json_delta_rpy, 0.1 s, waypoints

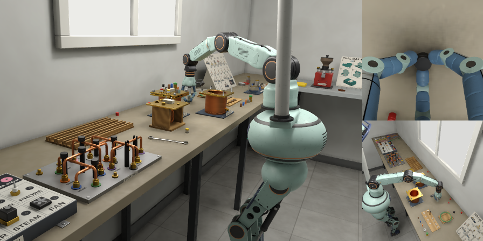R 589 -328 868, -1 1 -100, 50 87 0, 17, tips 0 -16 146, 15 8 146, -14 8 146. Base. Camera -293 1450 1306, 44 -85 -28, -88 -47 5

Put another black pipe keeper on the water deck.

{"arm": {"position": {"x": -2.1, "y": 9.0, "z": 27.8}, "rotation": {"roll": -0.3, "pitch": -0.3, "yaw": 0.7}, "grip": 0.02, "thumb": {"thumb_x": 0.0, "thumb_y": 5.1, "thumb_z": -2.0}, "index": {"index_x": -6.5, "index_y": -3.5, "index_z": -3.0}, "middle": {"middle_x": 5.6, "middle_y": -3.2, "middle_z": -2.9}}, "base": {"forward": 0.0, "left": -0.6, "turn_left": 0.0}}
